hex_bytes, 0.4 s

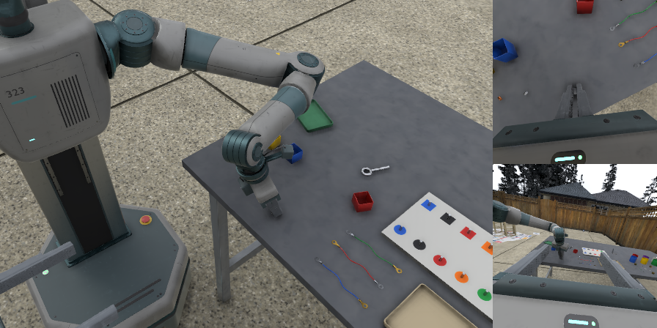R -235 607 337, 76 7 64, 64 -1 -77, 128. L 78 898 705, 32 94 12, 35 0 -94, 10. Camera 915, 0 72 69, 100 -1 0

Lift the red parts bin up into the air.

7957D38FE7D87818154AA8047F97FE800800800A5B
